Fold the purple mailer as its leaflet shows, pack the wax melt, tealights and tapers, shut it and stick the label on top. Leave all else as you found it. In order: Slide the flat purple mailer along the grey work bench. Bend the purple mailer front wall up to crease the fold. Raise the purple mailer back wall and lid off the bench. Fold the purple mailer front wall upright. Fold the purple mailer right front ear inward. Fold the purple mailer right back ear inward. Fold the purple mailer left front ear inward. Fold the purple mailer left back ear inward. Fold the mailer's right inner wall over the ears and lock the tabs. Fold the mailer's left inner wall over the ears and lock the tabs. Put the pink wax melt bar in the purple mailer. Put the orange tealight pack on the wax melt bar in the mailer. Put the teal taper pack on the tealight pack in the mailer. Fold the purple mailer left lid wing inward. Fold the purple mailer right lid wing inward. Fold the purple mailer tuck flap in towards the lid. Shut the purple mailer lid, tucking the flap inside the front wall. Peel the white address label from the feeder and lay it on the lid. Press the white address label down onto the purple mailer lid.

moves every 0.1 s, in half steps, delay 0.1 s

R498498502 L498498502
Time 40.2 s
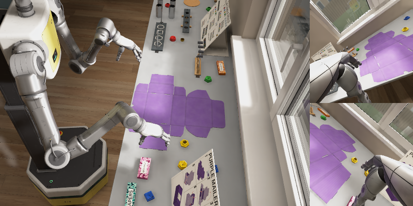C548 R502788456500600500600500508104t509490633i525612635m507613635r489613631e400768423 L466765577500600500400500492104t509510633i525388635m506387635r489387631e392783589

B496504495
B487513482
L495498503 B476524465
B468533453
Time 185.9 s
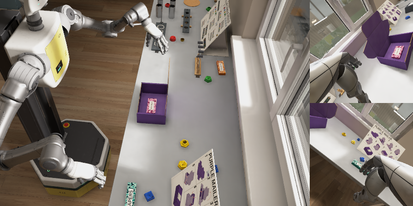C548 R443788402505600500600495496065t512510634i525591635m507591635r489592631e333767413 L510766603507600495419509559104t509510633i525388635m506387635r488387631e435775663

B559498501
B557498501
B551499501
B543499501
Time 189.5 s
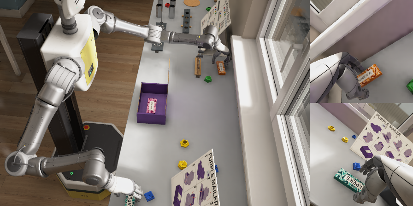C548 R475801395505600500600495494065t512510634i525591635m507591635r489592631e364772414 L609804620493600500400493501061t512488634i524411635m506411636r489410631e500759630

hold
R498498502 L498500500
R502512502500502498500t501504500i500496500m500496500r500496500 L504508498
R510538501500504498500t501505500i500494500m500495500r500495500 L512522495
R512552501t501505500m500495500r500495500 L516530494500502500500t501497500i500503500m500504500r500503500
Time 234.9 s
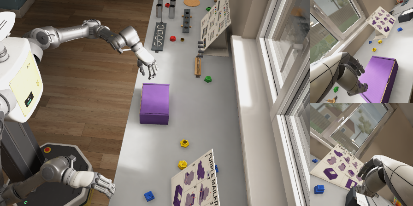C548 R458772377568570478567428479024t515531634i525571635m507571635r489572631e334803382 L492766540508600495419509558030t515473634i525426635m507426635r489425631e410747617

B501447500
B501455500
B501463501
B501474501
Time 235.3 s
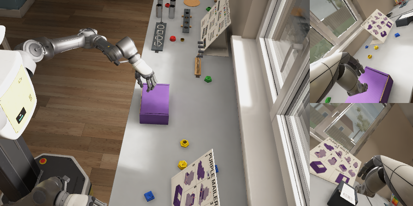C548 R456772358568570479567428479024t515531634i525571635m507571635r489572631e333803363 L491766520508600495419509558030t515473634i525426635m507426635r489425631e408747597

B500485500
hold
hold
hold
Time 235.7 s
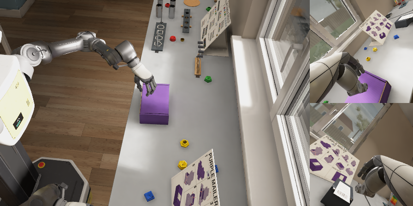C548 R456772354568570478567428479024t515531634i525571635m507571635r489572631e333803359 L490766516508600495419509558030t515473634i525426635m507426635r489425631e408747594

hold
hold
hold
hold
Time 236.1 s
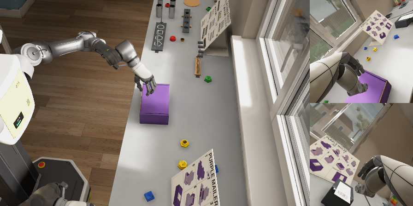C548 R456772354568570478567428479024t515531634i525571635m507571635r489572631e332803359 L491766517507600495419509558030t515473634i525426635m507426635r489425631e408747594

hold
R500528500
R502558500500498498500
R504574500500498496500
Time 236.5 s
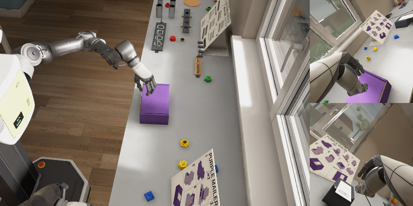C548 R456775354568570478567428480024t515531634i525571635m507571635r489572631e332803360 L491766517507600495419509558030t515473634i525426635m507426635r489425631e408747594

R506572499499500494500
R514570497497500492500
R519564494497500490500
R514542495
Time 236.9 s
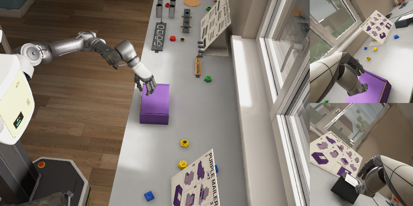C548 R460792354572565478563424481024t515531634i525571635m507571635r489572631e327809376 L490766517508600495419509558030t515473634i525426635m507426635r489425631e408747594

R502516498500500496500
hold
hold
R523506492
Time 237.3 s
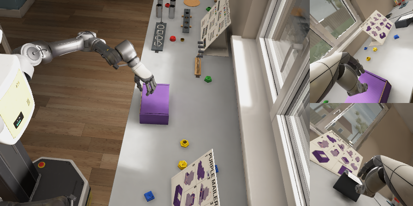C548 R460794354573564477561423482024t515531634i525571635m507571635r489572631e326809379 L490766517508600495419509558030t515473634i525426635m507426635r489425631e408747594

R545514485t500502500i500499500m500498500r500499500
R549514485t501505500i500496500m500495500r500495500
R535508488t501505500m500495500
R519502492t501505500i500495500m500495500r500495500
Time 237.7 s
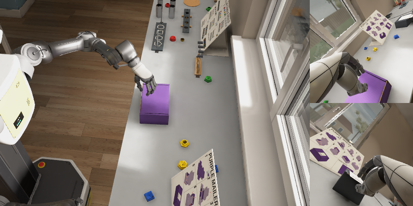C548 R469797351573564478561423481016t516535634i525568635m507567635r489568631e335810378 L491766517507600495419509558030t515473634i525426635m507426635r489425631e408747594

R510500495t501504500i500495500m500495500r500495500
Rt501504500i500495500m500495500r500495500
R500498498t501504500i500495500m500495500r500495500
Rt501504500i500495500m500495500r500495500
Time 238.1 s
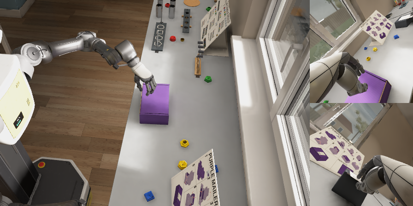C548 R471797351573564477561423481006t517540634i525562635m507561636r489562631e337810378 L491766517508600495419509558030t515473634i525426635m507426635r489425631e408747594

Rt501504500i500495500m500494500r500495500
Rt500499500i500495500m500500499r500495500
Rt500504498i499499499m500498498r500495500
hold
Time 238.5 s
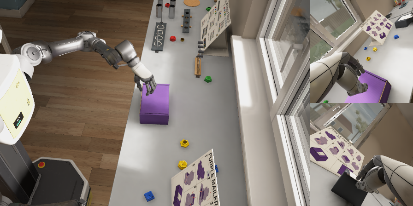C548 R471797351573564477561423481003t517539635i525558636m507559635r489556631e337810378 L490766517508600495419509558030t515473634i525426635m507426635r489425631e408747594

hold
Rm500499500
hold
hold
R494492501
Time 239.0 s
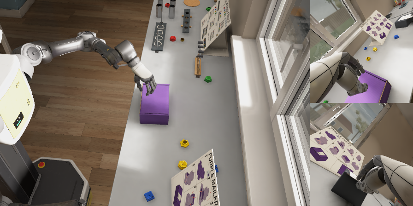C548 R471797351573564477561423482003t517540634i524559635m507559635r489555632e337810378 L491766517508600495419509558030t515473634i525426635m507426635r489425631e408747594

R492480501
R484448504m500498499e496488456
R479418506t500502500m500499500r500498499e500480436
R481400508e511476433
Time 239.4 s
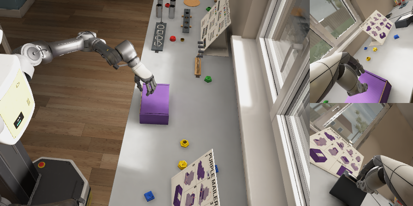C548 R469790351573564477561423481000t517543633i524559635m507558635r489554631e336808371 L491766517507600495419509558030t515473634i525426635m507426635r489425631e408747594

R489400507500498500500e528476437
R502408522500496500500e543478447
R512418539500494500500r500501500
R524434558500492500500
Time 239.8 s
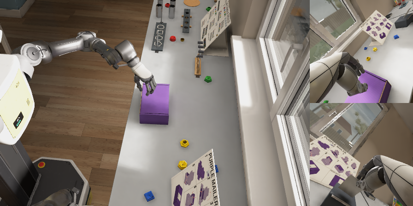C548 R468772354574564478562423482000t517543634i524558635m507558635r489553631e340804362 L490766517507600495419509558030t515473634i525426635m507426635r489425631e408747594

R533454573500490500500
R540468580500488500500
R542476582500488500500
R542478582500488500500
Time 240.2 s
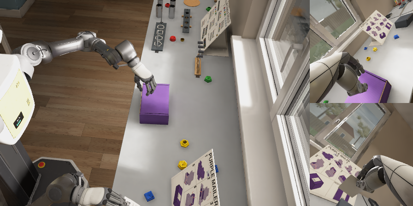C548 R476761370575564484563424487000t517543634i524558635m507558635r489554631e358803363 L491766517507600495419509558030t515473634i525426635m507426635r489425631e408747594

R543478584500488500500e569494525
R543478584502488500500e567492525
R540480576502488498500e561492528
R523488548500492500500e538496518
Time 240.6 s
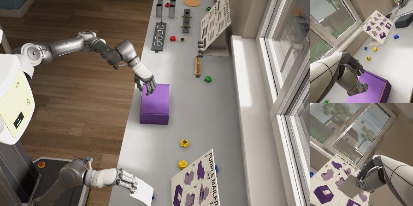C548 R484758386576565489564424491000t517543634i524558635m507558635r489554631e369802367 L491766517508600495419509558030t515473634i525426635m507426635r489425631e408747594

R506494518500496500500
hold
hold
hold
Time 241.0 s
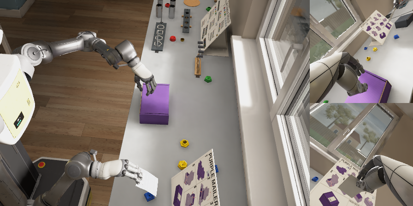C548 R487756392576565492564424494000t517543634i524558635m507558635r489554631e374801370 L490766517508600495419509558030t515473634i525426635m507426635r489425631e408747594

hold
B500502500
R498498498 B500510500
B500521500
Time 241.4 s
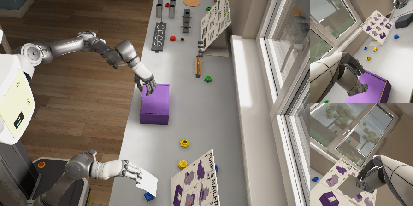C548 R487756393576565492564424494000t517543634i524558635m507558635r489554631e374801371 L491766517507600495419509558030t515473634i525426635m507426635r489425631e408747595

B501532500
B501541500
B501550500
B500558500
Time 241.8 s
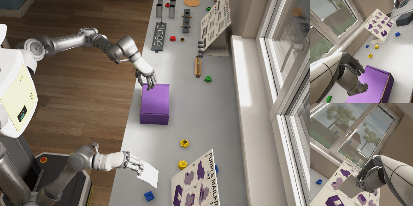C548 R489756407576564493564424494000t517543634i524558635m507558635r489554631e376801387 L492766531507600495419509558030t515473634i525426635m507426635r489425631e410747611

B501564501
B501567501
B501569501
B501570500
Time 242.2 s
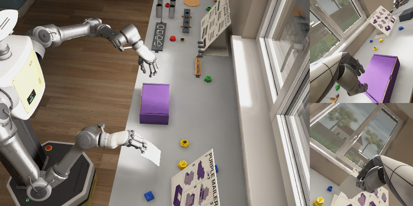C548 R491756430576564493564424494000t517543634i524558635m507558635r489554631e378801407 L495766555508600495419509558030t515473634i525426635m507426635r489425631e412747632

B501568500
B501564501
B500558501
B500552500
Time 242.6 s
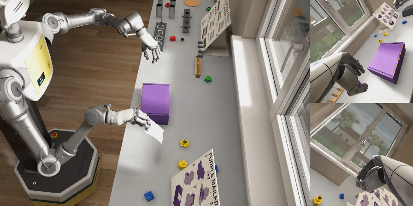C548 R495756462576564493564424494000t517543634i524558635m507558635r489554631e382801441 L498766587507600495419509558030t515473634i525426635m507426635r489425631e415747666

B500544500
B501534501
B501523501
B500512500
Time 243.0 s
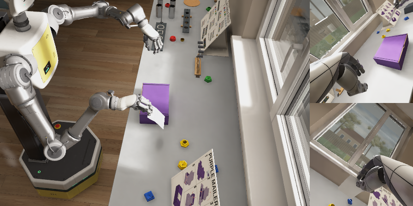C548 R497756480576564493564424494000t517543634i524558635m507558635r489554631e384801456 L500766604508600494419509558030t515473634i525426635m507426635r489425631e417747681

hold
hold
hold
hold
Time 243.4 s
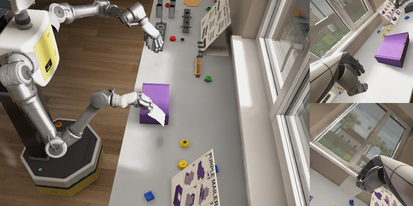C548 R497756480576564493564424494000t517543634i524558635m507558635r489554631e384801457 L500766605508600495419509558030t515473634i525426635m507426635r489425631e417747682

R499498508 L500500498500502500500
R501504536500498500500 L505506473502516502500
R505508568500496500500 L513514447506530503500
R508512586500496502500 L520520432506536503500
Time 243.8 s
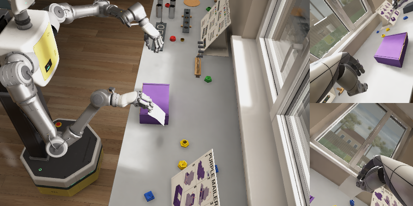C548 R497757486576565493564424495000t517543634i524558635m507558635r489554631e385803462 L501767602506600495423508564030t515473634i525426635m507426635r489425631e421747678

R509512590500496502500 L519520430506536503500
R507512590500496500500e524498538 L518518432506536503500
R505508590500494500500e531490513 L516518432508538503500
R506512588e538482500 L516520432508538503500
